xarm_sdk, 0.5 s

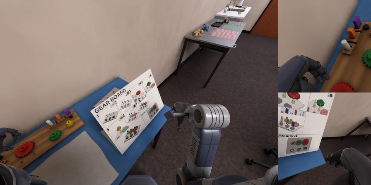R 387 -181 1010, 0 0 -100, 100 0 0, 96, tips 15 -12 123, 21 106 124, 4 106 125, -13 107 122, -28 104 102. L 295 609 939, 1 -1 -100, -97 -24 0, 34, tips 15 -22 124, 23 -71 125, 6 -72 125, -10 -41 66, -22 -39 59. Base. Head 0 46. Camera 113 2 1477, 70 0 -72, 0 -100 0
right.set_servo_cartesian([386.7, -181.0, 1010.3, -179.9, 0.1, 90.0])
right.set_gripper_position(850)
right.move_thumb(15.0, -12.0, 123.1)
right.move_index(21.1, 105.6, 124.2)
right.move_middle(3.9, 106.3, 125.3)
right.move_ring(-12.5, 106.7, 121.6)
right.move_little(-28.2, 104.3, 102.2)
left.set_servo_cartesian([294.6, 608.9, 939.4, -179.8, -0.6, -76.0])
left.set_gripper_position(303)
left.move_thumb(15.4, -22.5, 124.0)
left.move_index(23.3, -71.5, 125.5)
left.move_middle(6.4, -71.8, 125.3)
left.move_ring(-9.7, -40.6, 65.5)
left.move_little(-21.6, -38.8, 59.4)
base.move(0.0, 0.0, 0.0)
head.move(0.1, 45.8)

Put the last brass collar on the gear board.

right.set_servo_cartesian([386.6, -181.1, 1010.3, -179.9, 0.0, 90.0])
left.set_servo_cartesian([232.4, 667.8, 931.8, -180.1, -0.2, -80.0])
left.set_gripper_position(302)
left.move_thumb(15.3, -22.6, 124.0)
left.move_index(23.5, -72.2, 125.5)
left.move_middle(6.4, -71.1, 125.2)
left.move_ring(-9.8, -40.7, 65.1)
left.move_little(-21.2, -39.2, 59.1)
